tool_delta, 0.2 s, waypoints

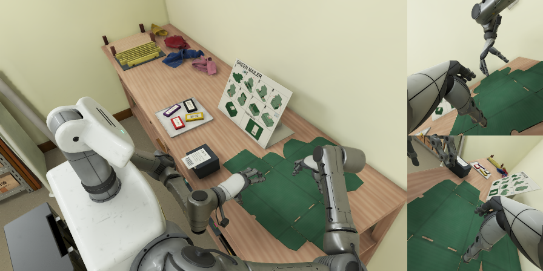R 275 897 663, -1 100 -1, -54 0 84, 104, tips 9 -9 133, 25 111 135, 7 112 135, -11 112 131. L 61 869 623, 46 81 35, -65 58 -49, 104, tips 9 9 133, 25 -111 135, 6 -112 135, -11 -112 131. Base. Camera 1016, -9 68 73, 99 13 0

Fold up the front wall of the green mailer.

R494521545501499497496t500502500i500499501m500498500r500498500 L503506506502500500482t500490502i500505501m500503500r500504500 B500500500
